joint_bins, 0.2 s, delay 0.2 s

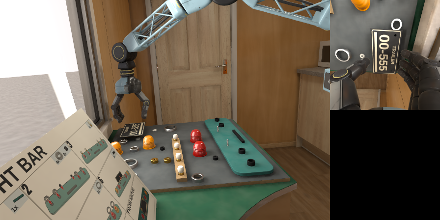R joints -1 62 -15 58 15 61 -27, 941 -87 103, 1 1 -100, 97 24 1, 81, tips 0 -54 176, 30 51 178, 0 50 178, -30 50 178. Torso joints 591. Base. Camera 550 847 381, 24 -94 -26, -97 -22 -9

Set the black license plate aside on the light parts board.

128 130 128 126 128 128 128 135 128 128 128 128 128 128 128 128 128 128 128 128 128 128 128 128
